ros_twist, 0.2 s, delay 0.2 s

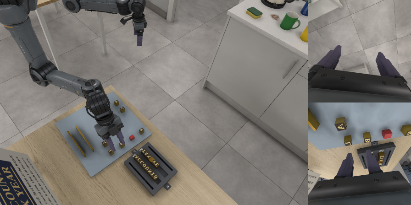R 334 -648 81, 22 -41 -89, 88 47 0, 36. L 545 18 75, 0 0 -100, 0 100 0, 94. Base. Camera 329 -1063 932, 19 56 -80, 97 -23 7

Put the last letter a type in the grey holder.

right_twist: {linear: {x: -0.070, y: 0.049, z: -0.044}, angular: {x: -0.08, y: -0.06, z: -0.02}}
right_gripper: {position: 0.036}
left_twist: {linear: {x: 0.000, y: 0.000, z: 0.000}, angular: {x: 0.00, y: 0.00, z: 0.00}}
left_gripper: {position: 0.094}
cmd_vel: {linear: {x: 0.000, y: 0.000}, angular: {z: 0.00}}
